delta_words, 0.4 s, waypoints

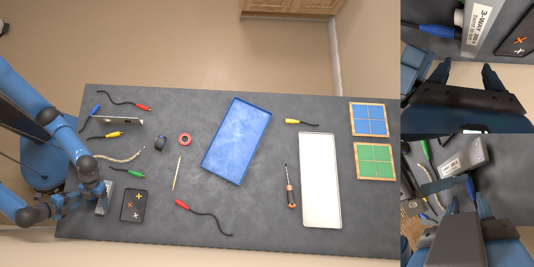R -539 1230 85, 45 82 35, -25 49 -83, 42. L -453 1214 61, -6 78 -62, 98 -7 -18, 72. Base. Camera 1297, -1 95 30, 100 1 0

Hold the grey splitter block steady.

R right 0 tipaway 0 open 1 L right 2 down 47 near 18 tipaway 0 B500500500
